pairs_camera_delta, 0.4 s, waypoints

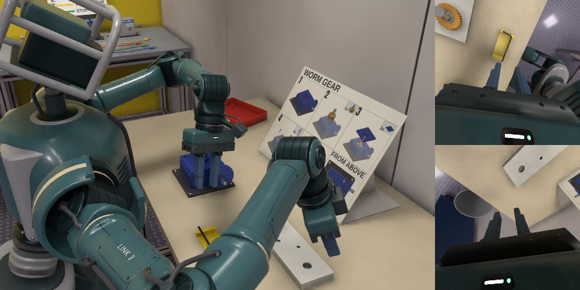R 202 171 761, 38 74 56, 2 -61 79, 28. L -25 83 957, -7 98 21, -82 6 -56, 28. Base. Camera 666, -2 -88 -47

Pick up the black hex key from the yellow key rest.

R: position x=+0 y=+0 z=+0 rotation rx=+0.1 ry=+0.0 rz=+0.0 | L: position x=+1 y=+60 z=-2 rotation rx=+15.8 ry=+12.1 rz=-0.5 | base forward=+0 left=+0 turn_left=+0.0
